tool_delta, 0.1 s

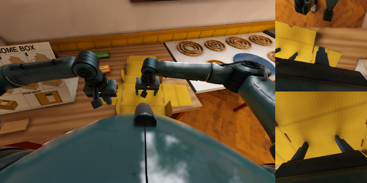R 49 475 327, 0 100 9, -100 0 4, 90. L -128 393 224, 7 100 1, -100 7 2, 0. Base. Head 3 55. Camera 490, 0 81 58, 100 0 0

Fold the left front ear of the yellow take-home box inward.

R500497511500500499501 L499502497499501500501 B500500500
